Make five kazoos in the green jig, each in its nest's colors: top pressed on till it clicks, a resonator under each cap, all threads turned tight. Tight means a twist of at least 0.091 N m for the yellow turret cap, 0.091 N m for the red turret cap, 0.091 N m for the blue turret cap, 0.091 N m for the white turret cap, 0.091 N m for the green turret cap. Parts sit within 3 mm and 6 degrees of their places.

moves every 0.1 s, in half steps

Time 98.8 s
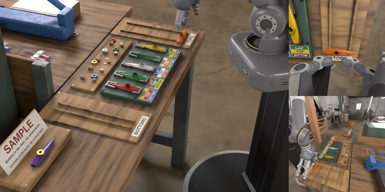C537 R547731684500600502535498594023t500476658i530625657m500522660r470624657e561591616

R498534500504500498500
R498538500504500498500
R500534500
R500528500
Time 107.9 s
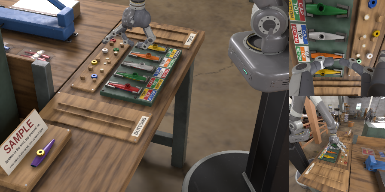C537 R492730639496600499406497533014t500479657i530625657m500517659r470620661e557590604

R381514509t500499501r500505496e420560495
R387518508502498498500r500505496e426564499
R401518507502498498500
R433512506
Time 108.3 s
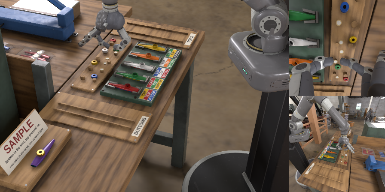C537 R469734641499600500405499532017t500479658i530624658m500519660r470624658e540604604

R466506503
R488500501
hold
hold
R500500500
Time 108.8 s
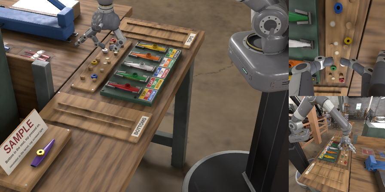C537 R466734641498600500405498532017t500479658i530623658m500519660r470623658e538607604

hold
hold
R500512500
R500526500
R498536500
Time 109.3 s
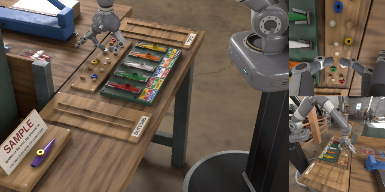C537 R466736641498600500405498532017t500479658i530623658m500519660r470623658e537608604

R496538500
R498536500
R500528500
R502516500
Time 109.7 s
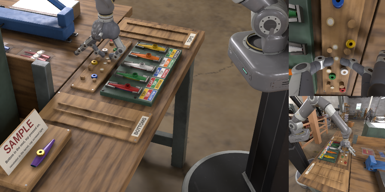C537 R466744641499600500405499532017t500479658i530623658m500519660r470623658e534612605

R502508500
hold
hold
Rt500505500m500495500
hold
